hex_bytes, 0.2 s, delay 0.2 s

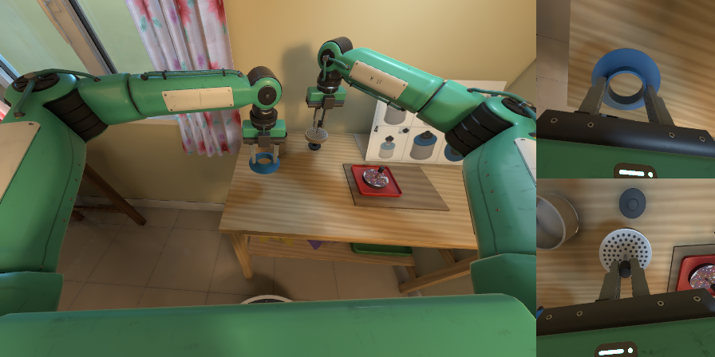R 180 348 565, 1 100 -1, 100 -1 5, 15. L -12 372 411, 0 100 -1, 100 0 3, 53. Camera 506, 0 75 66, 100 0 0

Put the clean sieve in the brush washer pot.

8F95E6805800800800FF98008008008008008009A5
